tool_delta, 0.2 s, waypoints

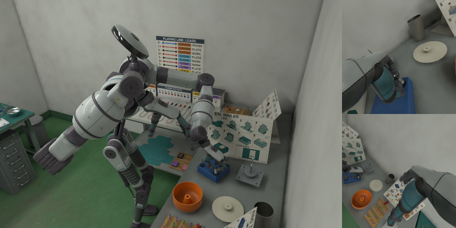R -28 553 789, 1 100 0, 99 -1 -11, 119, tips 21 -14 152, 30 130 154, 6 130 155. L 240 1044 1095, 7 100 -6, -89 9 44, 5, tips 25 -39 133, 27 -73 135, 9 -55 79. Base. Camera 1127, -2 51 86, 100 3 0

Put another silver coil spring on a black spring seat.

R500500500501500500500t500500500i500500500m500500500 L500500496500499501501t500501500i500499500m500500500 B500500500
